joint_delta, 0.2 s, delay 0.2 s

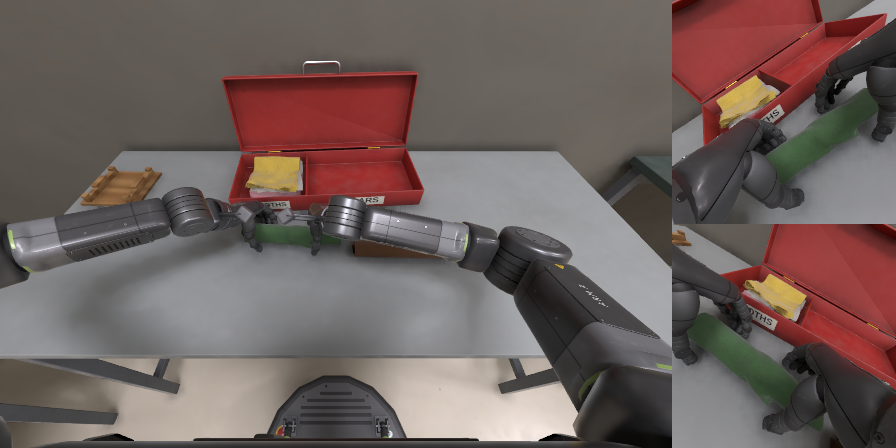R joints 63 18 -80 101 30 -72 80, 476 60 877, -1 24 -97, 99 12 2, 80, tips 15 -1 124, 21 94 125, 4 94 125, -13 95 122, -28 95 107. L joints 78 58 -97 110 53 -40 58, 481 185 877, -4 -24 -97, -97 23 -2, 74, tips 15 -2 124, 21 -91 125, 4 -92 125, -12 -91 122, -28 -93 108. Torso joints 310. Base. Head 0 49. Camera 83 2 1397, 64 0 -77, 0 -100 0

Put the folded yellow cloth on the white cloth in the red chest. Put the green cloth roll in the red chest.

R500499500497502502498484t500510500i500492500m500493500r500492500l500493502 L499497499493505503495473t501477499i499512500m500507500r500507500l500507501 B500500500
